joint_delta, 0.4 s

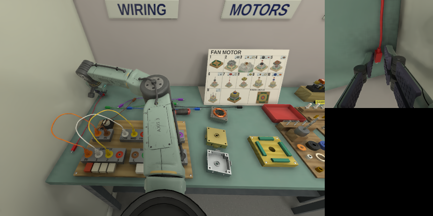R joints 1 100 -98 69 77 -67 82, 878 384 24, 49 16 -85, 11 96 24, 19. Torso joints 619. Base. Camera 238 2 503, 73 2 -69, 2 -100 0

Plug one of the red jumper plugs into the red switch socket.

R501500499502499501501481 B500500500
